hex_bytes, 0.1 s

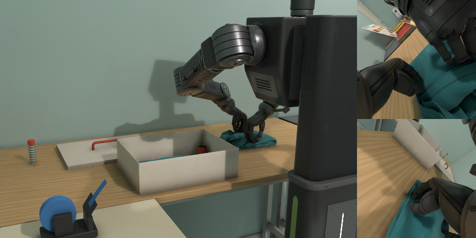R 309 459 1453, 0 100 0, -92 0 -40, 10, tips 13 28 104, 18 51 105, 3 51 105, -11 51 102, -23 52 92. L 261 458 1564, 0 100 0, -92 0 -40, 10, tips 12 -28 104, 18 -50 106, 3 -51 105, -11 -51 102, -24 -53 92. Base. Camera 492, 0 25 97, 100 0 0

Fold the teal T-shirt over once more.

7FB80C800800800800E01800800800800800800800800800800800800800800800800800800800800800E0F800800800800800800800800800800800800800800800800800800
